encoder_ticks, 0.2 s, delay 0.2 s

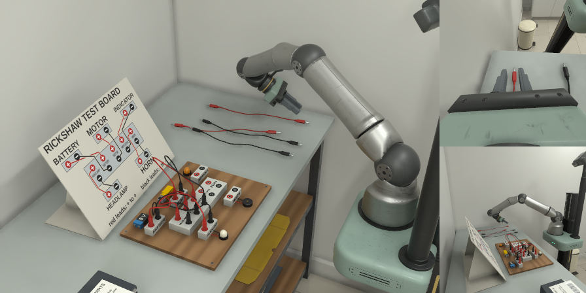R joints 24 57 -9 65 -26 101 -37, 445 -350 56, -80 -14 -59, -18 98 0, 24. Torso joints 440. Camera -100 1265 1048, 39 -73 -56, -89 -46 -2
2320,2698,1945,2792,1754,3194,1631,24,440

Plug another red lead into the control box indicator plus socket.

2330,2721,1944,2796,1776,3180,1662,24,440
